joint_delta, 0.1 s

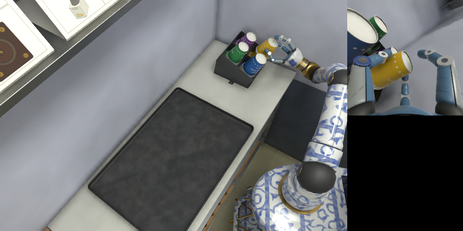R joints 106 63 9 77 107 90 -83, 170 -648 200, 85 -42 33, -53 -71 47, 65, tips 0 -41 147, 34 20 146, -36 21 147. Torso joints 462. Base. Camera 399 397 1111, 15 -54 -83, -98 -16 -7

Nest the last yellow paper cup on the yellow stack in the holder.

R487541502471504495484498t500502500i500500500m501499500 B500500500
